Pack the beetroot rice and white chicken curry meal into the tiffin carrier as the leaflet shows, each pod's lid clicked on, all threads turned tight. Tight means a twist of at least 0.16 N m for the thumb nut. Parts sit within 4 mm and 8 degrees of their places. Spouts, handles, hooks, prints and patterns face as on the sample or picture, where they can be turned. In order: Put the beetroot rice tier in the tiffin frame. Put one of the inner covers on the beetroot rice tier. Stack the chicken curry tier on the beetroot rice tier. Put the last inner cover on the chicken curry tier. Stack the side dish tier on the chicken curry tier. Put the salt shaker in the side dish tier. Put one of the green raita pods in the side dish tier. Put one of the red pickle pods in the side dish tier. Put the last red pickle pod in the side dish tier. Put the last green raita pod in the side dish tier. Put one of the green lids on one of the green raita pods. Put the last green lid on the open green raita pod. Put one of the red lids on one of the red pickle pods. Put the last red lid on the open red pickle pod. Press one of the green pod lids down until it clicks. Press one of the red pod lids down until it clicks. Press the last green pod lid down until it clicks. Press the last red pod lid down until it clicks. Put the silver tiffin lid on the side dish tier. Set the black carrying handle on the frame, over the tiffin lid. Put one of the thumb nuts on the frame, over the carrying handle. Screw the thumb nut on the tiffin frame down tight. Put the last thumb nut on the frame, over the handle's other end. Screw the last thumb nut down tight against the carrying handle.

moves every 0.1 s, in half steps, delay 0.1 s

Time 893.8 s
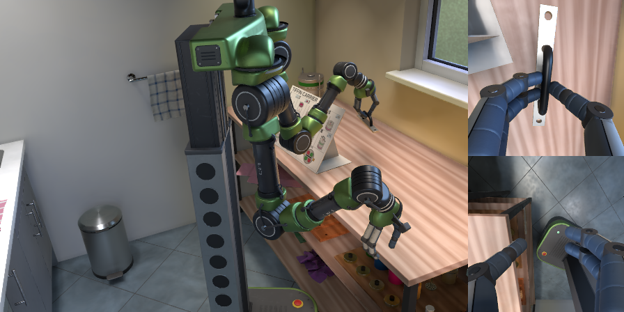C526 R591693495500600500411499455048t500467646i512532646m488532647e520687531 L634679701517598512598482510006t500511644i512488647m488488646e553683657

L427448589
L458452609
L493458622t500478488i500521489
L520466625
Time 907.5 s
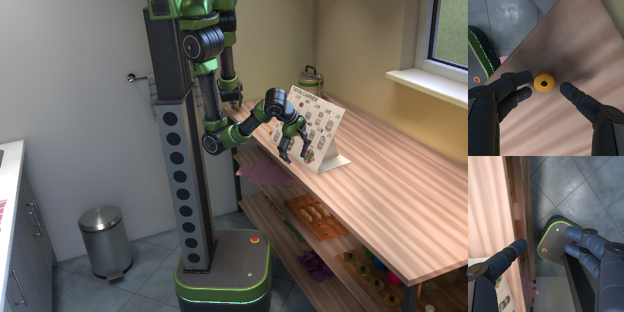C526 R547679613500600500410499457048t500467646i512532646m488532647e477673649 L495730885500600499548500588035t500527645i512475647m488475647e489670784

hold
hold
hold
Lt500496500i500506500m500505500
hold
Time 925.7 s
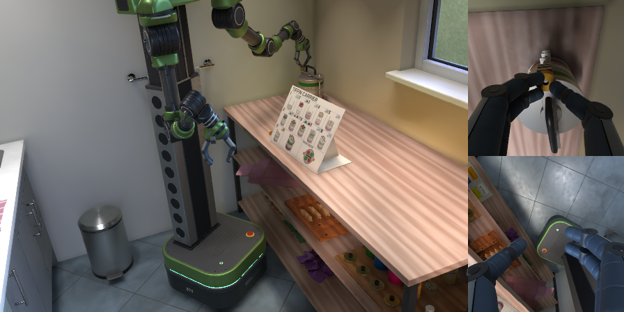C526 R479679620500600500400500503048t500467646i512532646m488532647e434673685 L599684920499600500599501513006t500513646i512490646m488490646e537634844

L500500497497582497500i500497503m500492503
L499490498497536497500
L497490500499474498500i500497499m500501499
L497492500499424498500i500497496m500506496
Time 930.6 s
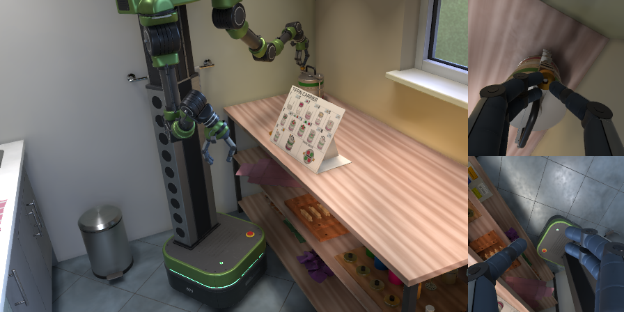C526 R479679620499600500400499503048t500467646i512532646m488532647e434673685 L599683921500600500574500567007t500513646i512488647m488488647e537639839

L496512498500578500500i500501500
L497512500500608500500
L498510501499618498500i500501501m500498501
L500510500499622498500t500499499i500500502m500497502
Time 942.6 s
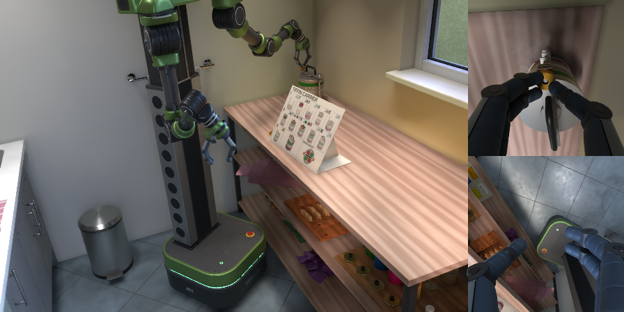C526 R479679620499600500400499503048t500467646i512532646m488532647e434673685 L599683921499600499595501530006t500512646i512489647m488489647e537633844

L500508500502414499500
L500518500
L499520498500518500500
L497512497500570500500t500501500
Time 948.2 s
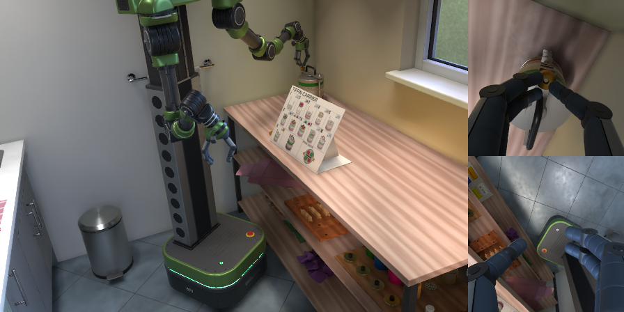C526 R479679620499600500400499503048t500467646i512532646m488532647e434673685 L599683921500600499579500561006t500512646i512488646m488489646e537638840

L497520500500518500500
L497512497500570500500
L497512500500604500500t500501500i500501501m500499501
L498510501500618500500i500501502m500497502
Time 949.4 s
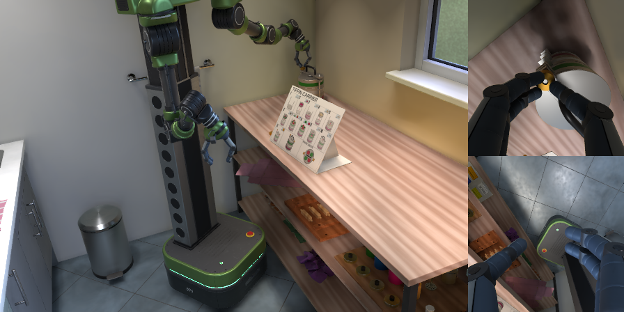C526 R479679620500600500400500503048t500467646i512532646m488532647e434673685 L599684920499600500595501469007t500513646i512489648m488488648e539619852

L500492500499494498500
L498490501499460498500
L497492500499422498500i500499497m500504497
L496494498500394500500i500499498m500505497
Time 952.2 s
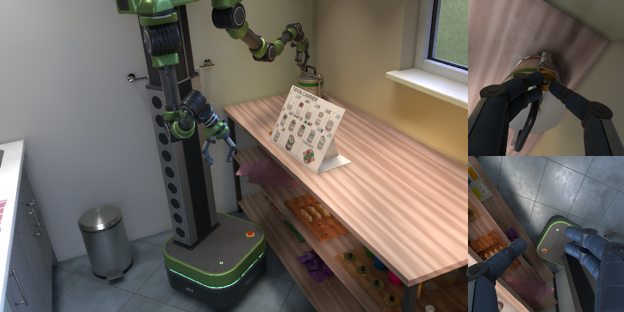C526 R479679620499600500400499503048t500467646i512532646m488532647e434673685 L599685920500600500579500561007t500513646i512489646m488489646e537639839

L498512501499618498500m500499501
L498512501499620498500t500499499i500500502m500497502
L498510501497616497500m500495503
L500510500497586497500i500500503m500492504
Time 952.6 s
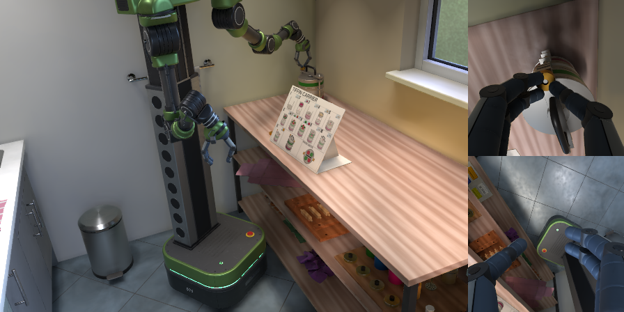C526 R478679619500600500400500503048t500467646i512532646m488532647e434673685 L599685920499600500600501497005t500512645i512489646m488491646e537631846

hold
L499512498
L499514498499506498500
hold
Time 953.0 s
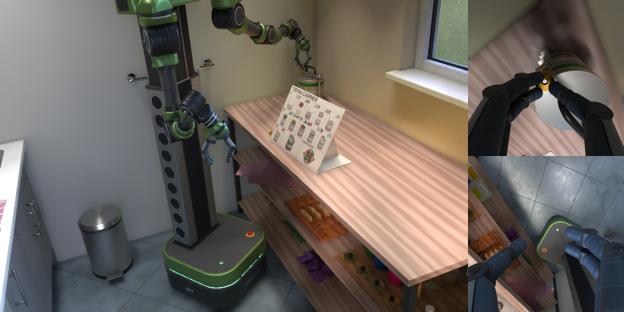C526 R478679620500600500400500503048t500467646i512532646m488532647e434673685 L599684920500600500595500469006t500512645i512489648m488489648e539619852

hold
L497498500i500500499m500500499
L497484500497496500500
L498480501499460498500i500499500m500499500
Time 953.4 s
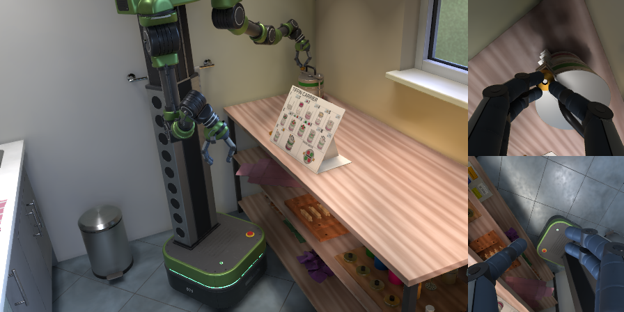C526 R479679620499600500400499503048t500467646i512532646m488532647e434673685 L599684920499600500595501469006t500512645i512489647m488489647e539620852

L497482500500420500500t500507500i500493500m500493500
L496490495500392500500t500512501i500488500m500488500
L496492495502384499500t500510501m500490500
L499496498502382499500
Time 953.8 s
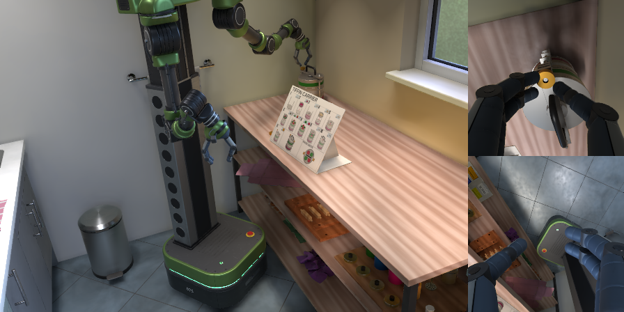C526 R479678620499600500400499503048t500467646i512532646m488532647e434673685 L599682921499600499600501507017t500517645i512484647m488484647e537631846

L500502500502388499500t500502500i500498500m500498500
L501512502500420497500
L500522500
L496530498500488500500
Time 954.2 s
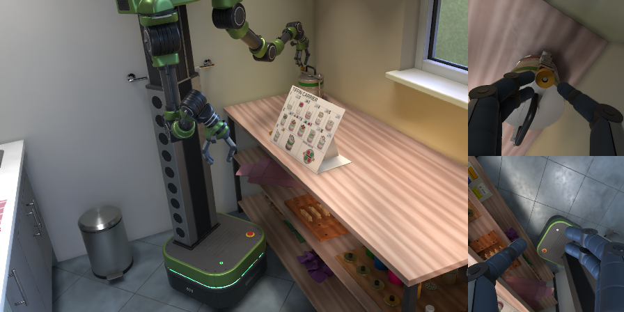C526 R479679620499600500400499503048t500467646i512532646m488532647e434673685 L599683921501600500572500569028t500523646i512478647m488478647e537639839

L496530498
L497522497
hold
hold
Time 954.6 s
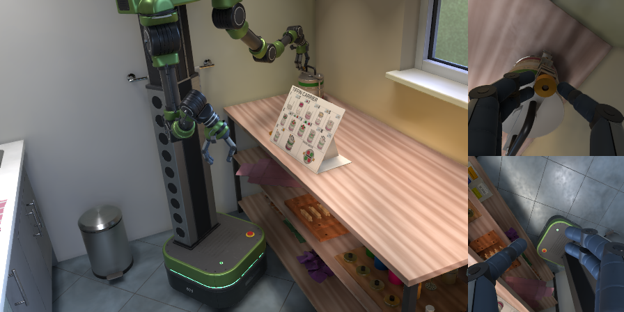C526 R479679620499600500400499503048t500467646i512532646m488532647e434673685 L599688921500600500570500571028t500523646i512478647m488478647e537640838

hold
Lt500495500i500505500m500505500
Li500506500m500506500
Lt500495500i500506500m500506500
Lt500500499i500501500m500506500
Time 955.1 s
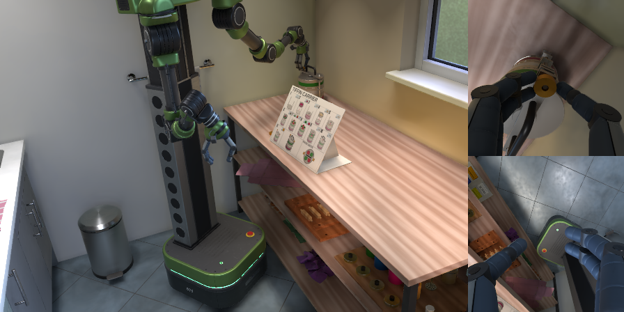C526 R479679620499600500400499503048t500467646i512532646m488532647e434673685 L599688921500600500570500571023t500520646i512481647m488481647e537640838

Lt500495498i500505498m500504498
L497498500t500487495i500511496m500509496
Lt500480492i500516494m500514494
hold
hold
Li500516494
Lt500481492m500514494
hold
Li500517493
Lt500480491m500515494
Li500518493
Lt500479491
hold
L497494500
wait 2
L497494500502532499500
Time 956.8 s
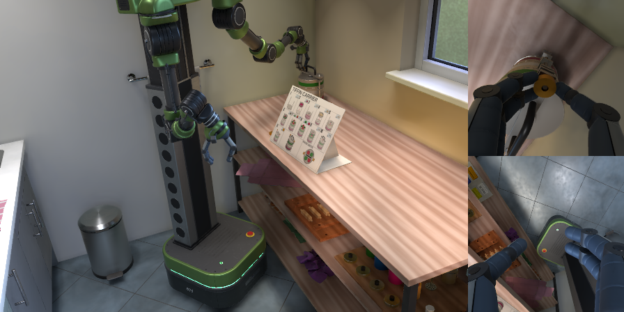C526 R479679620499600500400499503048t500467646i512532646m488532647e434673685 L599688921500600499570500571018t500518645i512482647m488485646e537640838

L496494498502562499500
L496494498500584500500
L497494500499588498500
L496494501499590498500
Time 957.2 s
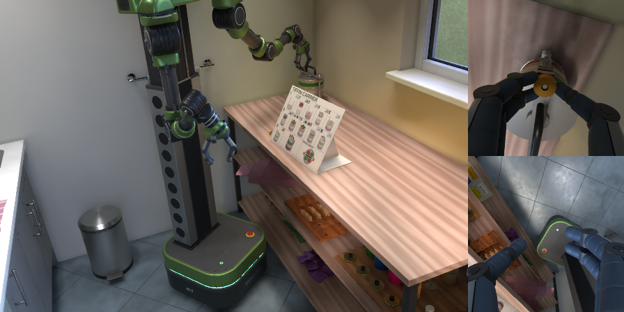C526 R479679620499600500400499503048t500467646i512532646m488532647e434673685 L600688920499600499591501542017t500518645i512481647m488486646e536638840

L496494501500592497500i500521492m500513495
L495494504500592497500
L497494505500586497500
L497494505500560497500t500482492i500524490m500508496
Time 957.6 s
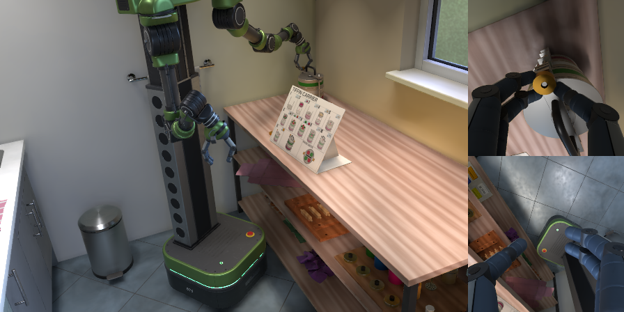C526 R479679620499600500400499503048t500467646i512532646m488532647e434673685 L600688920499600499599501487015t500517644i512479647m488490645e537629847

hold
L497494503500510500500m500503498
hold
L497494503500502500500
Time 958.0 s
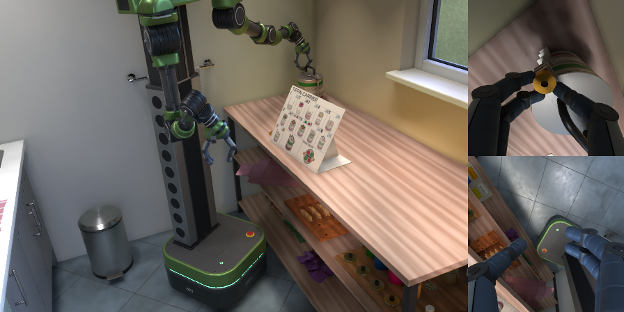C526 R479679620499600500400499503048t500467646i512532646m488532647e434673685 L599688920500600499595500469013t500516644i512479647m488492644e539619852

hold
Li500526489m500502499
Lt500487495i500520493
Lt500495498i500507498m500501500
L497494503502498499500t500501500i500499500m500499500
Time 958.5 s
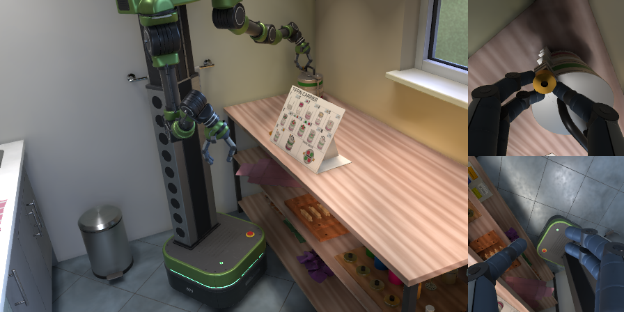C526 R479679620499600500400499503048t500467646i512532646m488532647e434673685 L599688920500600499595500468014t500516644i512479648m488492644e539618853

Lt500502500i500498500m500498500
L497492503t500503500i500497500m500496500
L496478501500500500500t500503500
L492464499500502500500m500497500
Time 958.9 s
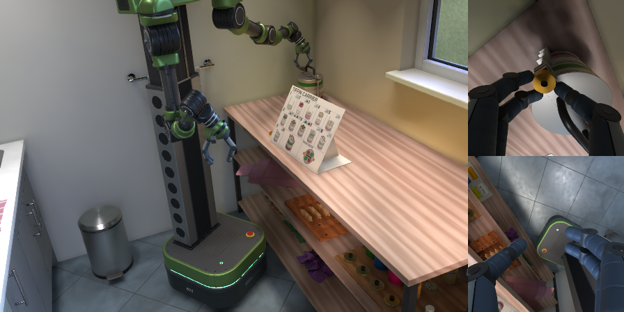C526 R479679620499600500400499503048t500467646i512532646m488532647e434673685 L600688920500600499595500469020t500519644i512476648m488489645e539620852

L475454489t500500499i500500499m500499499
L453456472t500501500i500501499m500495500
L423472453i500502499m500493501
L402490434498498501500t500502501m500493502
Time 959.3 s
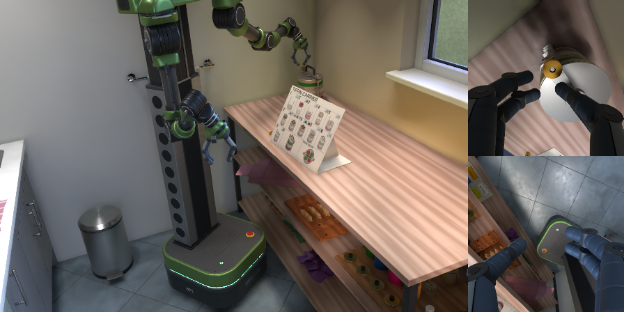C526 R479679620499600500400499503048t500467646i512532646m488532647e434673685 L595680918500600500595499468023t500520644i512476647m488485644e536627850

L391506422t500502501i500502500m500495502
L391516414498498501500m500497501
L395524411
L400530404498498501500
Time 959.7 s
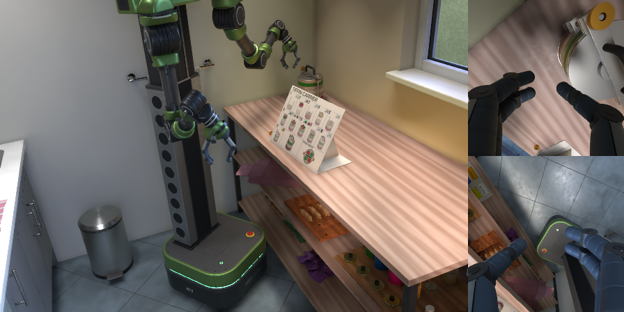C526 R479679620499600500400499503048t500467646i512532646m488532647e434673685 L576681904501600500595499468027t500522645i512478647m488479646e525647837

L409532399m500499500
L415534394
L424538389
L428540385498498501500
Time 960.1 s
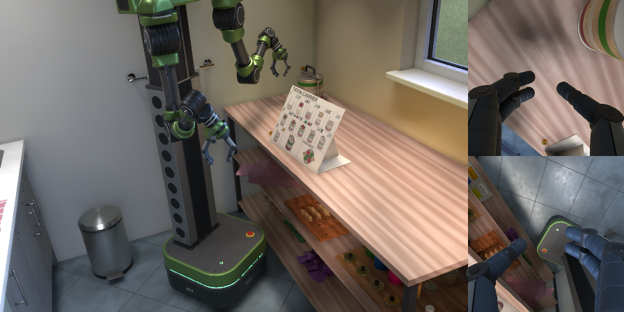C526 R479679620499600500400499503048t500467646i512532646m488532647e434673685 L561687886501600500595500469027t500522645i512478647m488478646e514662820

L439542382
L447542379
L456542377
L462544375
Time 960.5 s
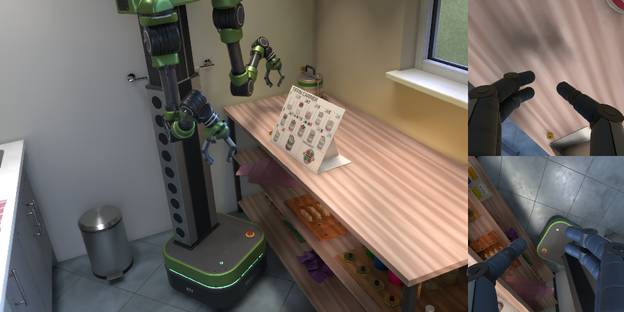C526 R479679620499600500400499503048t500467646i512532646m488532647e434673685 L550695865500600500595500470027t500522645i512478647m488478646e504670799

L470546376498498501500
L478548375
L484550377
L489554378
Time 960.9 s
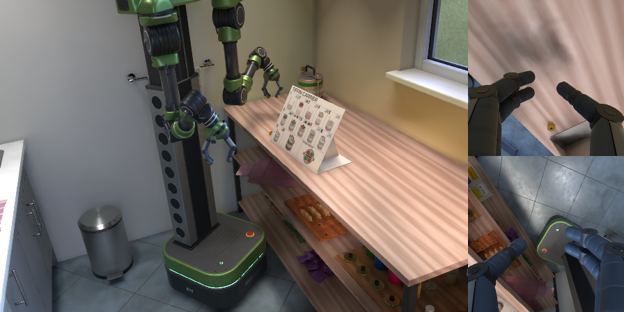C526 R479679620499600500400499503048t500467646i512532646m488532647e434673685 L545703843500600500596500471027t500522645i512478647m488478646e495673776

L493556396
L497552419
L500536453499498498500
L499518480
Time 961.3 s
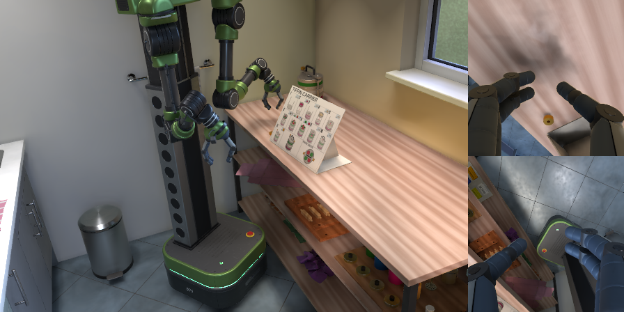C526 R479679619499600500400499503048t500467646i512532646m488532647e434673685 L544713825499600500596500471027t500523645i512478647m488478646e484670759

hold
hold
hold
hold
hold
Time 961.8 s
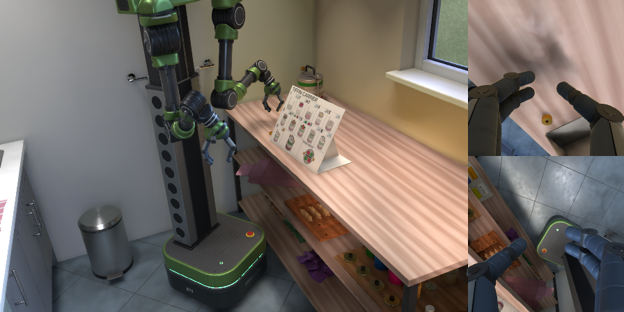C526 R479679620499600500400499503048t500467646i512532646m488532647e434673685 L544714823500600499596500471027t500522645i512478647m488478646e482669757

L501502502
L503502503
hold
hold
L498500501
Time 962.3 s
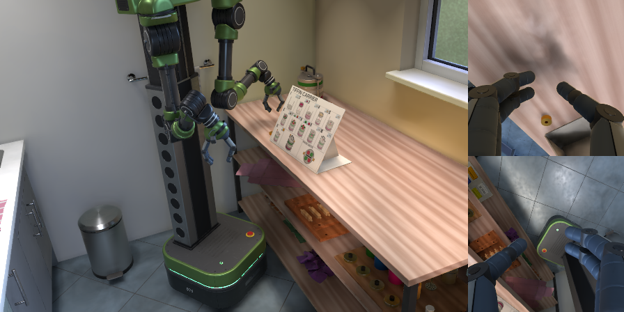C526 R479679620499600500400499503048t500467646i512532646m488532647e434673685 L545714823500600499596500471027t500523645i512478647m488478646e482669757

hold
B501500500
B507495500
B518486499
B527479499
B529479499
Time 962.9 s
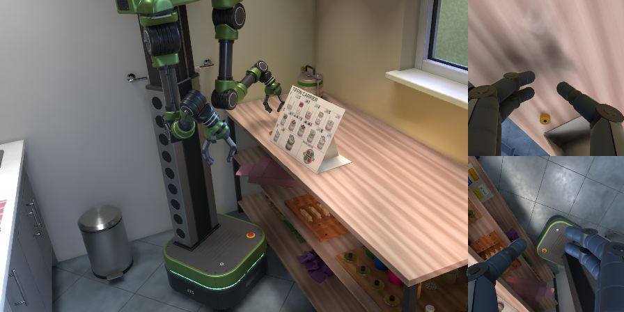C526 R479678617500600499400500503048t500467646i512532646m488532647e435673681 L546715821500600499596499471027t500522645i512478647m488478646e483669753

B521485500
hold
hold
hold
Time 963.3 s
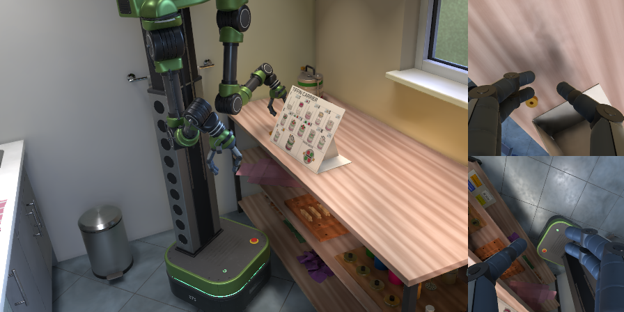C526 R484680602499600501400499503048t500467646i512532646m488532647e438673670 L550714806500600500596500471027t500523645i512478647m488478646e487669742

hold
hold
hold
hold
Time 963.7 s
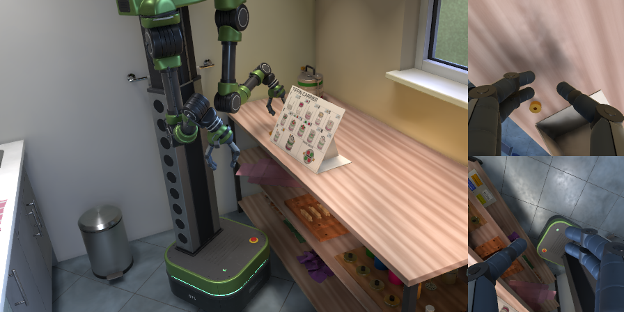C526 R482678607500600499400500503048t500467646i512532646m488532647e438673671 L549714811500600499596499471027t500523645i512478647m488478646e486669743

hold
hold
hold
hold
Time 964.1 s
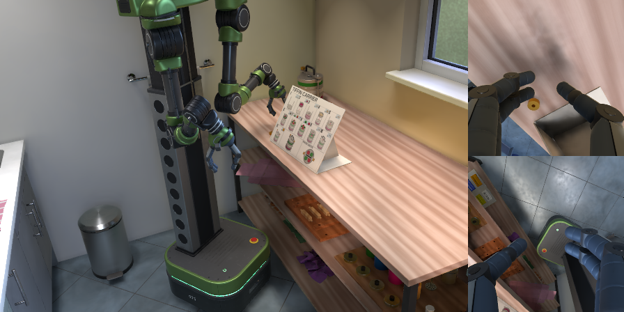C526 R483679605499600500400499503048t500467646i512532646m488532647e438673671 L550714809500600499596500471027t500523645i512478647m488478646e487669743

hold
L489498478500498500500
L474498454500494500500
L457502421500488500500
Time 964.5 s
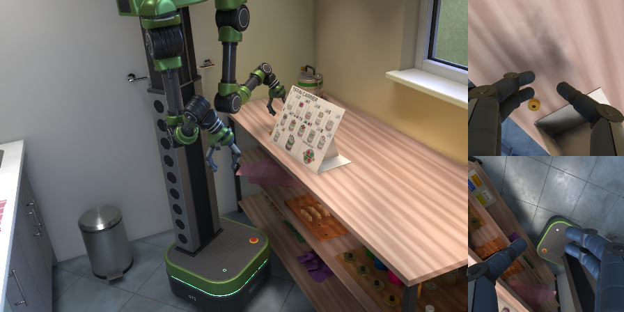C526 R483679606499600500400499503048t500467646i512532646m488532647e438673671 L549714809500600499596500471027t500523645i512478647m488478646e486669742

L448508402502486499500
L451514408502486499500
L462518430501490502500
L479516463500494500500
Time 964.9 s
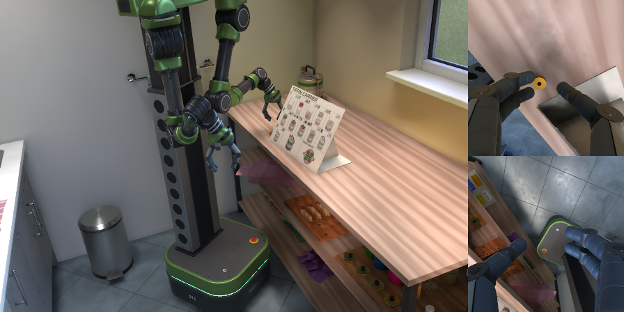C526 R483679606499600500400499503048t500467646i512532646m488532647e438673671 L541715793500600500598500479027t500523645i512478647m488478646e473660727

hold
L499504498
hold
L498500501
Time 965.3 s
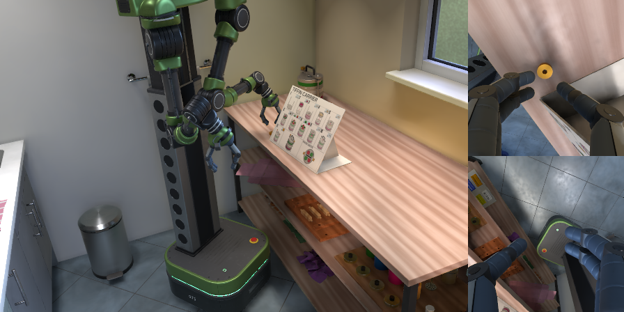C526 R483679606499600500400499503048t500467646i512532646m488532647e438673671 L539717788500600500598500481027t500523645i512478647m488478646e469657723

L498502501t500504500i500497500m500496500
L498520501
L500540500m500497500
L500562500498498501500
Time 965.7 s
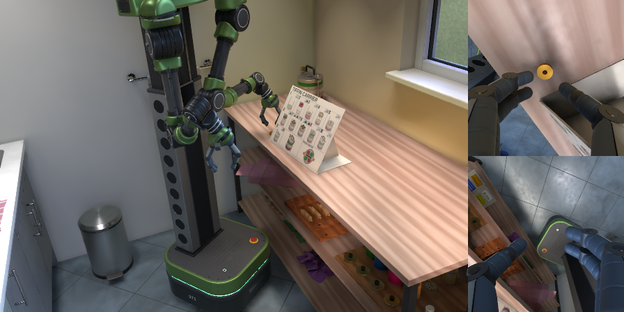C526 R483679605500600500400500503048t500467646i512532646m488532647e438673671 L538719788500600500598500481033t500526645i512476647m488475646e469657723

L500570500
L498560501
L498538501
L498518501
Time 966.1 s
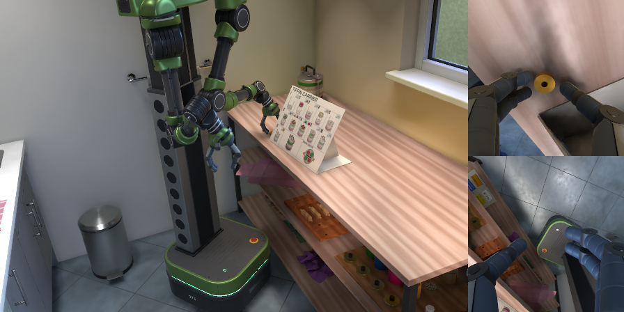C526 R483679606499600500400499503048t500467646i512532646m488532647e438673671 L539730788500600499598500482035t500526645i512475647m488475646e469658725

hold
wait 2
Lt500496500i500506500m500505500
hold
Lt500496500
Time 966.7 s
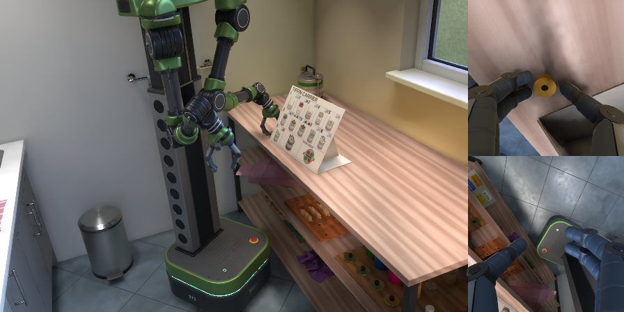C526 R483679605499600500400499503048t500467646i512532646m488532647e438673671 L538732788500600499598500482033t500526645i512476647m488475646e469658725

Lt500496500i500506499m500505500
Lt500496500i500506499m500505500
Lt500496500i500502500m500505500
Lt500501500i500500499m500505500
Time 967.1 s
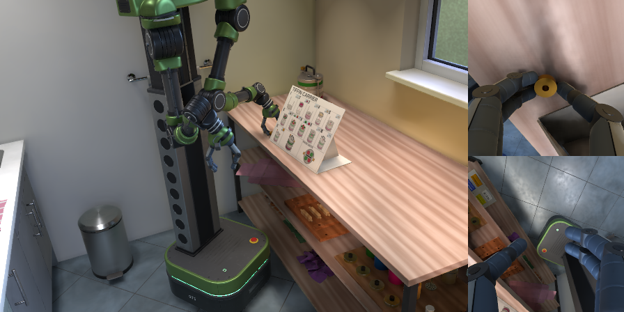C526 R483679605499600500400499503048t500467646i512532646m488532647e438673671 L538732788500600499598500482023t500521645i512482647m488482646e469658725

Lt500497499i500504499m500502499
L500490503t500489496i500510497m500507497
L501478504t500483494i500513496m500510496
L508458512t500485494
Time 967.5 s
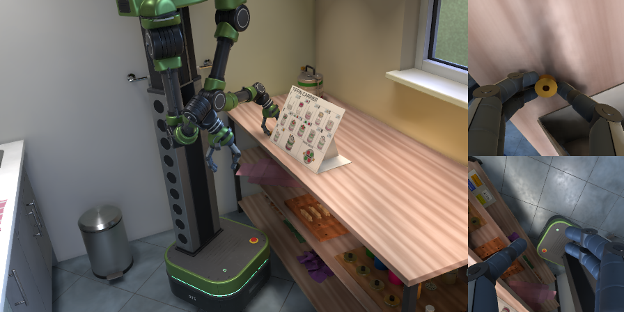C526 R483679605499600500400499503048t500467646i512532646m488532647e438673671 L538732788500600499598500482020t500521645i512483646m488483646e469658725

L518444521t500486495m500511496
L535432541
L551430559
L566430578t500485494i500514495m500513495
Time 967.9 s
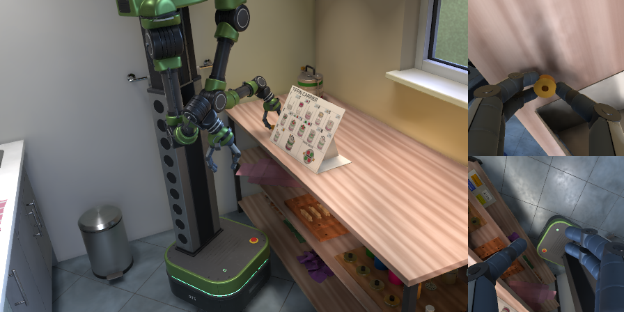C526 R483679605500600500400500503048t500467646i512532646m488532647e438673671 L541723791500600500598500482019t500519645i512483646m488484646e471660728

L574434587t500483493i500515494m500514494
L579438593t500481492i500517494m500516494
L580442594i500517493
L582444596t500484494i500515495m500514495
